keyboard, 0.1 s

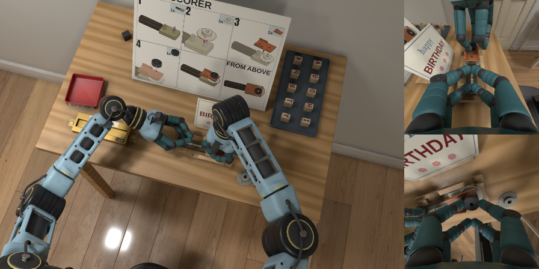R 51 1102 363, -8 99 -11, 83 0 -56, 21, tips 18 -19 130, 19 19 131, -19 5 127, -19 -7 127. L -45 1108 405, 85 47 -22, -26 0 -97, 0, tips 19 5 131, 19 -8 131, -19 -7 130, -19 6 130. Base. Camera 1964, 0 94 35, 100 0 0

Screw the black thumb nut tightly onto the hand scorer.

R> a2 w3 e11 x15 L> thumb 0 1 1
